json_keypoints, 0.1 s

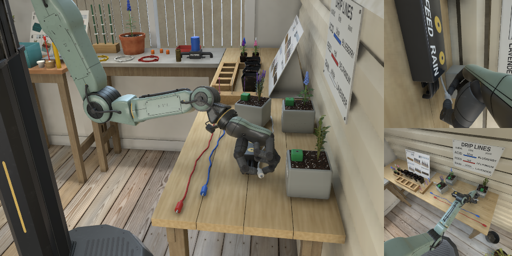R 629 -342 839, 1 -71 -71, 100 -1 3, 3, tips 22 39 129, 24 69 130, 8 54 76, -14 51 68. Base. Camera 384 -1158 1385, 7 90 -43, 99 -10 -5
{"arm": {"points": [628.2, -257.1, 923.6, 617.6, -341.9, 838.5, 640.9, -342.2, 839.1], "thumb": [22.2, 39.0, 128.7], "index": [24.5, 69.1, 130.4], "middle": [8.2, 53.8, 76.0], "ring": [-13.7, 51.3, 67.8]}, "base": [0.0, 0.0, 0.000]}

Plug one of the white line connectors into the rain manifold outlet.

{"arm": {"points": [626.1, -258.4, 928.3, 618.6, -341.8, 841.8, 638.5, -342.8, 843.4], "thumb": [23.1, 44.2, 126.4], "index": [25.2, 65.0, 128.8], "middle": [8.2, 53.1, 76.4], "ring": [-13.7, 51.6, 67.4]}}
